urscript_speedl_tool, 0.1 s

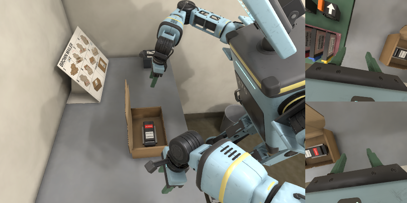R -4 646 776, -26 96 -1, -8 -1 100, 62. L 36 648 260, -25 97 -3, -13 0 99, 60. Base. Camera 801, 0 72 70, 100 0 0

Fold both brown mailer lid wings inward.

speedl(in_tool([0.092, -0.027, -0.048, 0.34, 0.03, -0.81]), a=5) # right
rq_move(112) # right
speedl(in_tool([0.075, 0.172, -0.123, -0.07, 0.04, -0.02]), a=5) # left
rq_move(115) # left
set_base([0.000, 0.000, 0.00])
